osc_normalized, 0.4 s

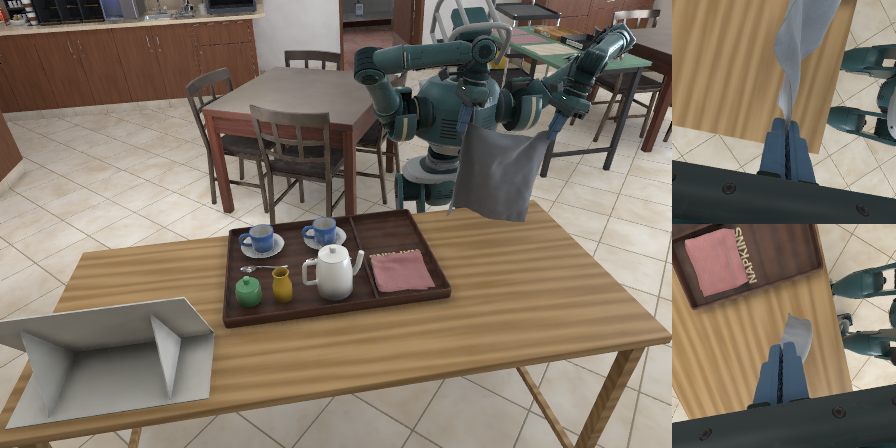R 336 -106 368, 2 -17 -99, -100 3 -2, 2. L 353 158 327, 1 -32 -95, -100 -4 1, 2. Base. Camera 1495 -584 863, -83 8 -56, 12 99 -4

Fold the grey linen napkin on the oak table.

[-0.061, -0.026, -0.105, -0.105, 0.019, 0.063, 0.94, -0.138, 0.061, 0.098, 0.295, 0.004, -0.038, 0.94, 0.000, 0.000, 0.000]
